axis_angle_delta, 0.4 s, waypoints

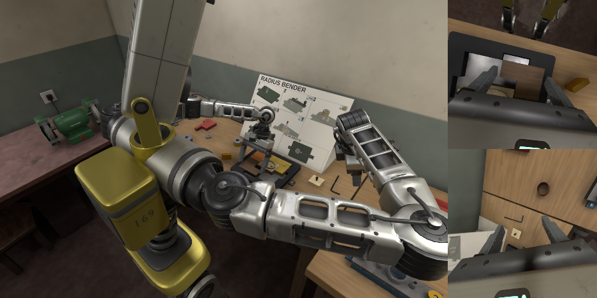R 463 -332 185, 39 -11 -91, -81 -51 -29, 78. L 416 16 35, -42 0 -91, 0 100 0, 98. Base. Camera -163 -442 702, 54 57 -62, 69 -72 -6

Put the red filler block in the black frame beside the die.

right position: 0.0 0.0 0.0; rotation: 0.01 -0.88 -0.47 0.1
left position: 0.0 0.0 1.3; gripper: 10.3
base: 0.0 0.0 0.0
